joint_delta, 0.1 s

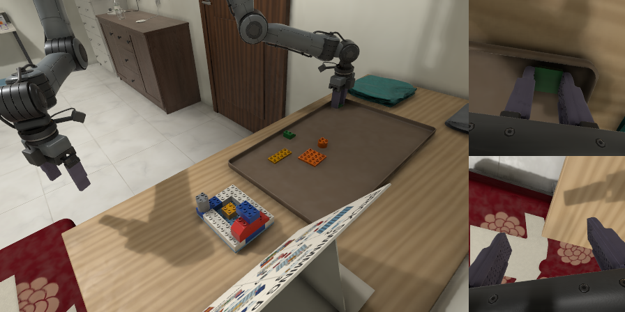R joints 9 -2 -6 87 -8 -97 45, 483 -180 139, 0 0 -100, 50 87 -1, 94. L joints -2 13 89 64 -8 -77 -48, 46 696 19, 0 0 -100, -55 84 0, 31. Torso joints 582. Base. Camera 1018 210 560, -79 3 -61, 10 99 -7

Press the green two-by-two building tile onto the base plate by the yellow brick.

L501495501517498488501491
